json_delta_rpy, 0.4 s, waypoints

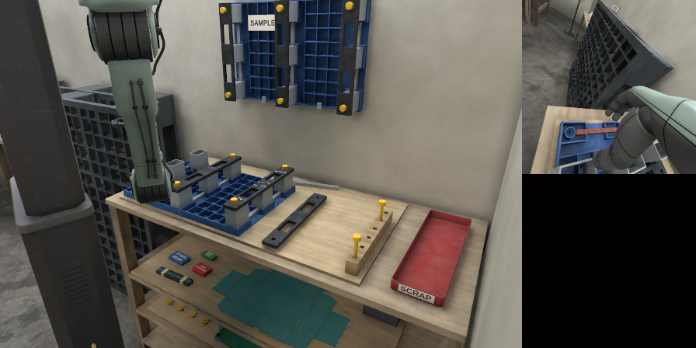R 225 543 957, 0 0 -100, 21 98 0, 75, tips 19 9 148, 31 103 150, 8 103 150, -13 48 80. Base. Camera -136 -790 1447, 51 76 -40, 83 -56 -3

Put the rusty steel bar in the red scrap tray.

{"arm": {"position": {"x": 7.7, "y": 28.0, "z": -11.8}, "rotation": {"roll": 0.4, "pitch": 0.1, "yaw": 21.7}, "thumb": {"thumb_x": -0.3, "thumb_y": 0.0, "thumb_z": 0.0}, "index": {"index_x": 0.0, "index_y": 0.9, "index_z": 0.0}, "middle": {"middle_x": -0.1, "middle_y": 1.0, "middle_z": 0.0}, "ring": {"ring_x": 0.0, "ring_y": 0.0, "ring_z": 0.1}}}
